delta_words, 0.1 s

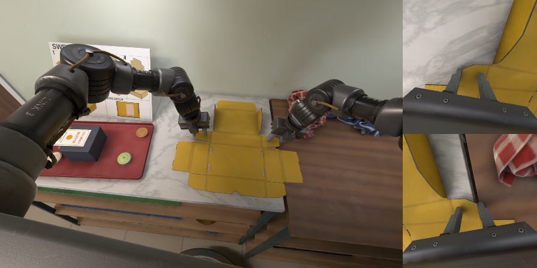R 298 650 462, -18 97 16, 97 20 -11, 37. L -6 651 495, 21 97 12, 97 -20 -10, 37. Base. Head 11 53. Camera 670, 0 80 60, 100 0 0

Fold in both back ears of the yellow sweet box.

R left 18 up 27 away 3 tipaway 0 close 1 L right 18 up 27 near 1 tipaway 0 close 1 B500500500
